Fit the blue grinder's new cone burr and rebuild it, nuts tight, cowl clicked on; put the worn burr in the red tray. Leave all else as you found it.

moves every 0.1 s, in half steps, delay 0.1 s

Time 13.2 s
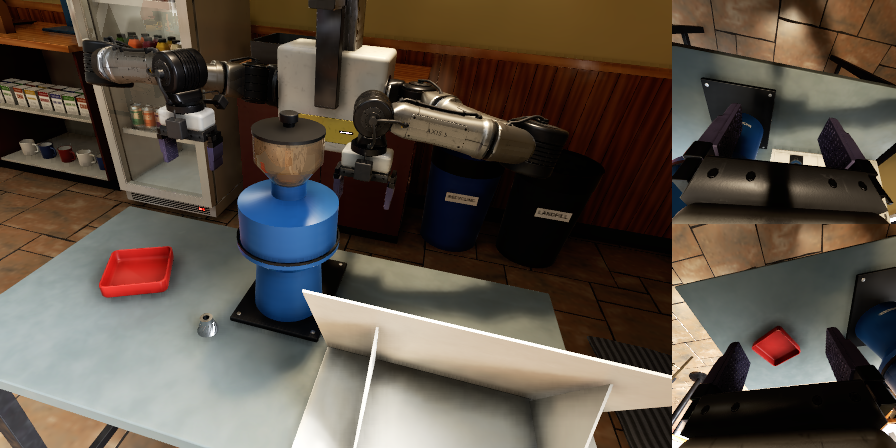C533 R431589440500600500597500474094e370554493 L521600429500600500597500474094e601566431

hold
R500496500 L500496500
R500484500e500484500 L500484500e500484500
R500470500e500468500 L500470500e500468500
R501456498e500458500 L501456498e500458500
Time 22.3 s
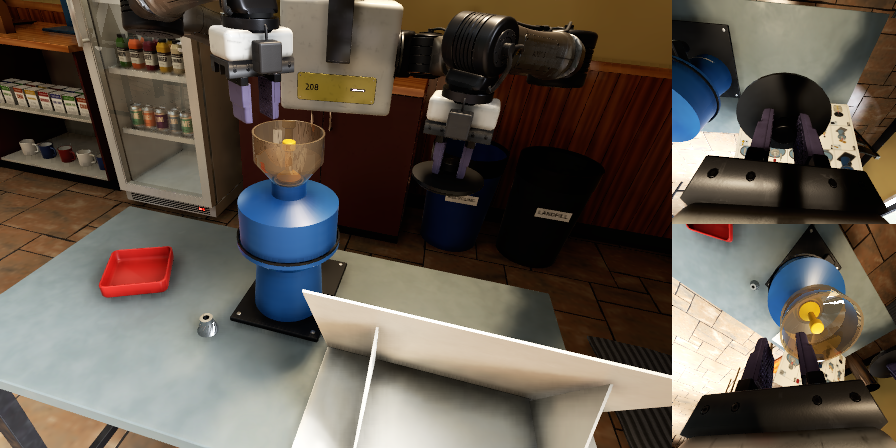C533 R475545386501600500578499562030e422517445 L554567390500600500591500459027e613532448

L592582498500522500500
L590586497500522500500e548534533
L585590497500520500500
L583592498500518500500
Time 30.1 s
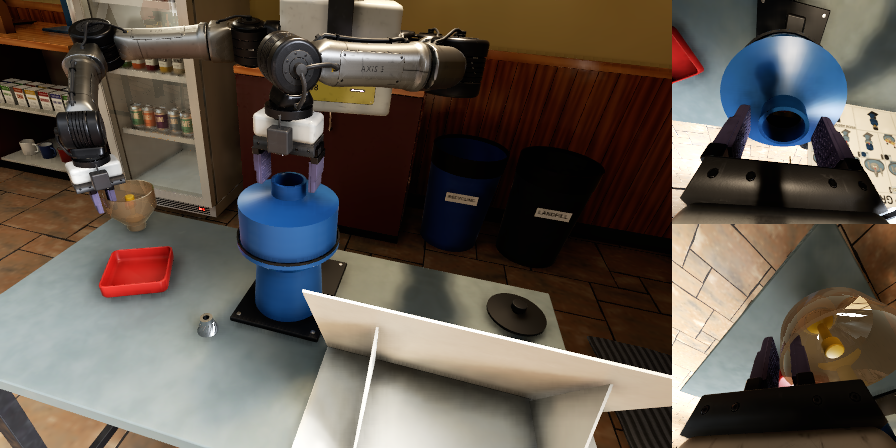C533 R377621442501600500577500564026e354548516 L486575393500600500597500475076e556533434

L498506499
hold
hold
L500500500499502502470
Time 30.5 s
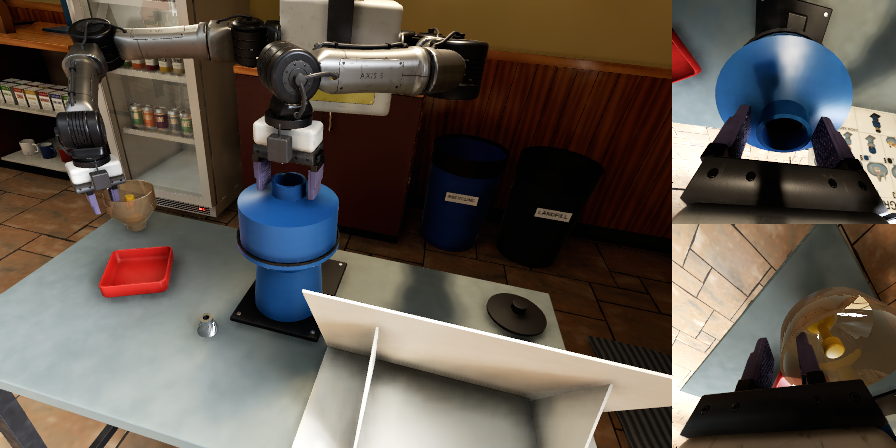C533 R377621442501600500577500564030e354547516 L486576392500600500597500475076e555533434

hold
L502500501500500500500
hold
hold
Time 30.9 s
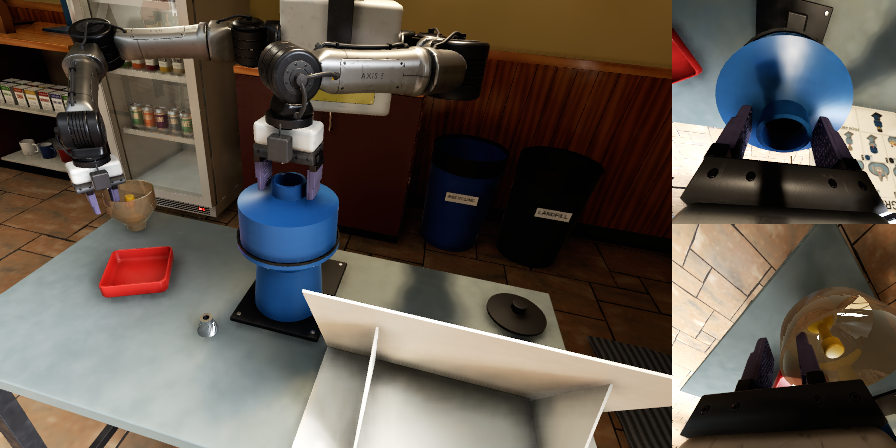C533 R377621442501600500577500564030e354547516 L486577393500600500597500474063e556533434

hold
hold
hold
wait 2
R500476500 L500478500
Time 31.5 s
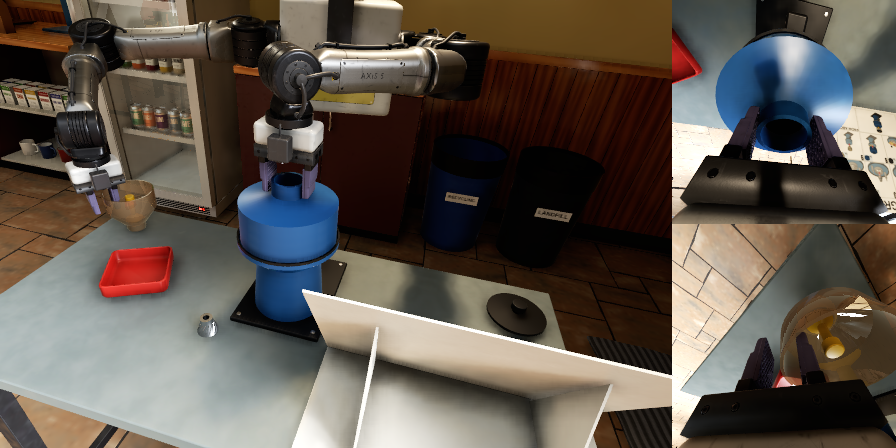C533 R377621442501600500577500564030e354547516 L486577393500600500597500474057e556533434

R500452500 L500452500
R503432499500502500500 L500422500
R510422494500508500500 L501418498
R536418482502520501500 L501410498e491450511
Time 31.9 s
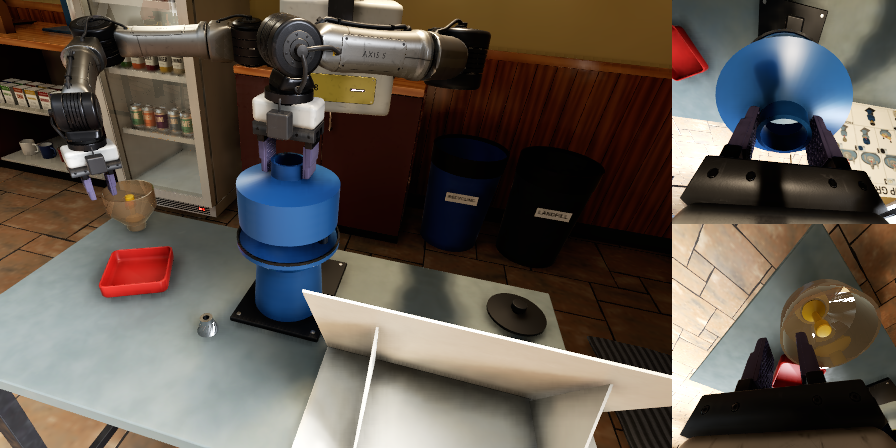C533 R378607441501600499578500562030e354545518 L486563393500600500597500474057e555527435

R565420469502532501500 L505400499e486440512
R588430457500544500500e513484435 L522392499
R598442451500554500500 L545396499
R604452450500564500500 L575424498
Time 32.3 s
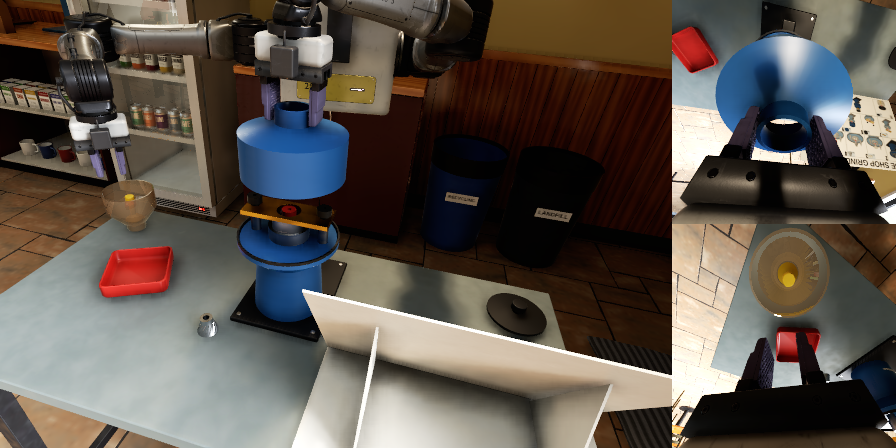C533 R394592433500600500594500535030e357542505 L490541393500600500597500474057e556514438

R607458449500576500500 L599464498
R609462448498588499500e544476405 L612506499
R609466448499594497500 L612540499
R609468448501598498500 L603568498e605538506
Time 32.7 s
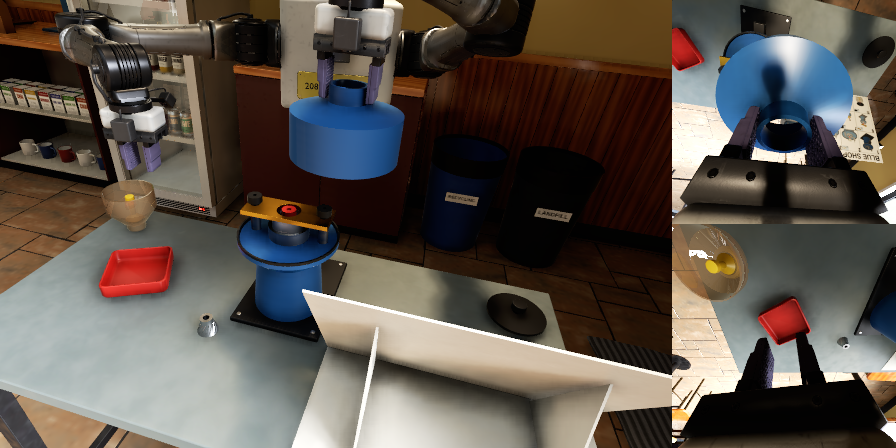C533 R418583422500600499597500474030e366538485 L513541392500600500597500474057e577516438

R609472448500598500500 L593580499e596540510
R610474447500592500500 L584592499e584552510
R610476447500584500500 L577598499e574552513
R610478447500574500500 L567606500
